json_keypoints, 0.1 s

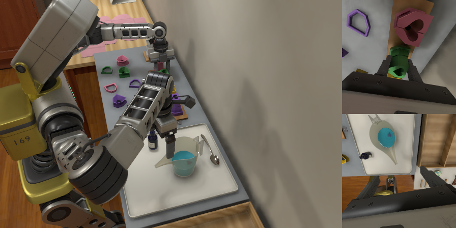R 294 -276 1122, 0 0 -100, 0 -100 0, 110. L 551 236 938, -3 -17 -98, 98 -20 1, 41. Base. Camera 45 -815 1806, 33 63 -70, 89 -46 1
{"right": {"points": [294.1, -275.8, 1241.8, 294.2, -210.7, 1121.8, 294.2, -340.7, 1121.7]}, "left": {"points": [554.3, 256.6, 1056.4, 581.0, 229.8, 938.5, 520.7, 241.8, 938.1]}, "base": [0.0, 0.0, 0.000]}

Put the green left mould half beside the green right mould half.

{"right": {"points": [294.5, -275.7, 1241.7, 294.6, -210.6, 1121.7, 294.6, -340.6, 1121.6]}, "left": {"points": [554.5, 256.8, 1054.7, 588.7, 228.1, 936.8, 512.9, 243.9, 936.3]}, "base": [-0.1, 0.0, 0.000]}
